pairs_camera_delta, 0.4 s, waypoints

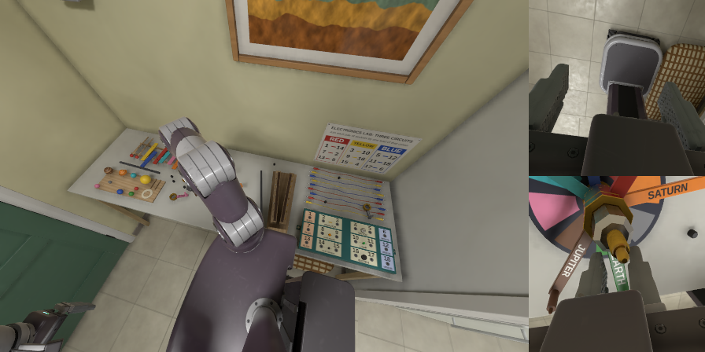R -269 49 905, 16 53 83, 98 2 -21, 25. L -507 407 465, 0 53 85, 26 -82 51, 94. Base. Head -75 58. Camera 923, 0 -53 -85

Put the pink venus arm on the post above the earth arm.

R: position x=-2 y=-21 z=-32 rotation rx=+0.0 ry=+0.1 rz=+0.0 | L: position x=+0 y=+0 z=+0 | base forward=+0 left=+0 turn_left=+0.0
